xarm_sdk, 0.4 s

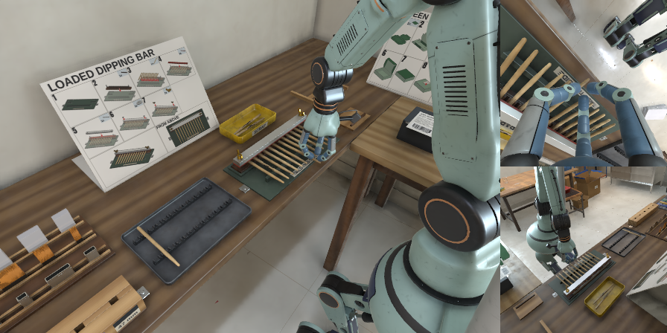R 300 -184 46, -2 -1 -100, -19 98 0, 13, tips 0 -14 146, 12 7 146, -13 7 146. Base. Camera 85 504 634, 39 -62 -68, -84 -55 2
arm.set_servo_cartesian([299.9, -184.0, 45.8, -179.9, -1.1, -168.9])
arm.set_gripper_position(75)
arm.move_thumb(0.0, -13.9, 146.3)
arm.move_index(12.5, 7.1, 146.2)
arm.move_middle(-12.6, 7.2, 146.3)
base.move(0.0, 0.0, 0.0)

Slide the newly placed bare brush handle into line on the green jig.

arm.set_servo_cartesian([266.1, -178.9, 29.7, -179.5, 0.2, -163.7])
arm.set_gripper_position(0)
arm.move_thumb(0.0, -7.3, 146.4)
arm.move_index(6.4, 4.1, 146.3)
arm.move_middle(-6.3, 4.0, 146.4)
base.move(0.1, 0.0, 0.0)
